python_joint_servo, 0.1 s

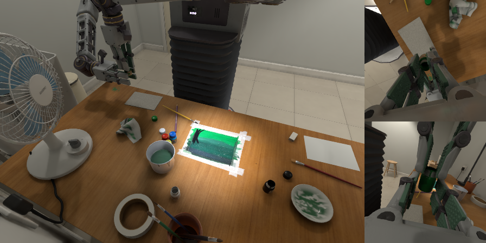R joints 60 77 -91 104 0 62 -121, 457 -206 135, 0 100 0, 100 0 0, 36. L joints 102 -5 -97 81 103 -84 167, 455 -205 188, 0 0 -100, 99 -13 0, 17. Torso joints 260. Camera 962 266 525, -63 -30 -72, -40 92 -3
right.servo_j([1.047, 1.340, -1.586, 1.822, 0.001, 1.087, -2.112])
right.gripper.move(0.036)
left.servo_j([1.778, -0.093, -1.686, 1.405, 1.792, -1.470, 2.918])
left.gripper.move(0.017)
torso.move(0.260)

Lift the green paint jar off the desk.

right.servo_j([1.045, 1.341, -1.586, 1.817, 0.001, 1.093, -2.114])
left.gripper.move(0.000)
